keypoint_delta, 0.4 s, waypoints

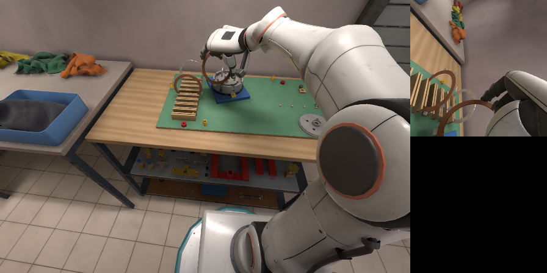R 54 353 662, 0 85 53, -84 -29 47, 92, tips 21 -11 176, 21 142 178, 9 64 90, -14 60 80, -31 59 72. Base. Head 5 52. Camera 1313, 0 78 62, 100 0 0

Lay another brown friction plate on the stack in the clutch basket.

R536493549433522440507517477t500520503i500481503m500500500r500500500l501500500 B500500500
